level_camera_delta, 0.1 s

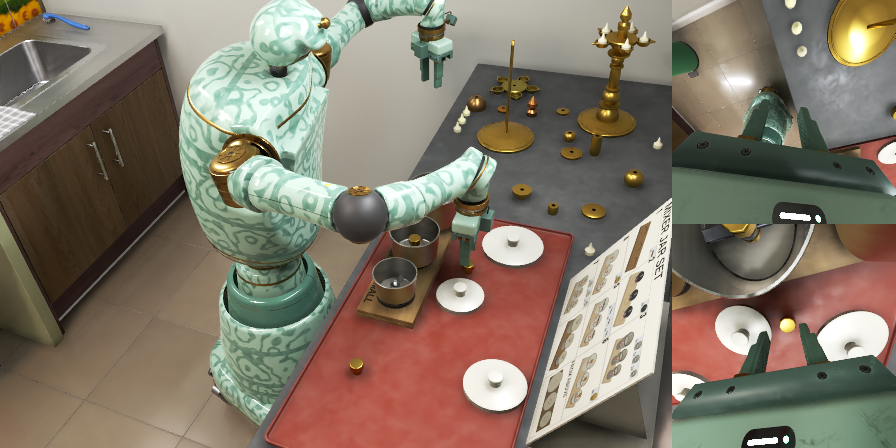R 190 994 1085, -1 100 0, 39 1 92, 41. L 173 884 1642, 0 100 0, 56 0 -83, 40. Base. Camera 1061, -6 63 77, 100 9 0

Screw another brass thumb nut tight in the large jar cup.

R500512500499478499500 L500500500 B500500500
